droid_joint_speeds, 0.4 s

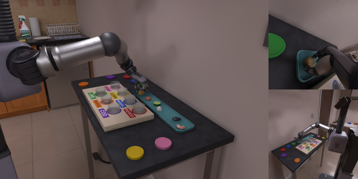R joints 105 23 51 79 77 78 -58, 589 -155 877, 0 0 -100, 46 -89 -1, 18, tips 12 17 104, 12 60 105, 5 37 59, -8 34 53. Torso joints 758. Base. Camera -124 -900 1336, 61 69 -40, 74 -67 -2

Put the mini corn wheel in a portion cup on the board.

[0.09, 0.03, 0.02, 0.05, 0.04, 0.05, -0.06, 0.96, 0.000, 0.000, 0.000, 0.000, 0.000, 0.000, 0.000, 0.000, 0.000, 0.000, 0.003, -0.004, 0.000, 0.000, 0.000, 0.000]
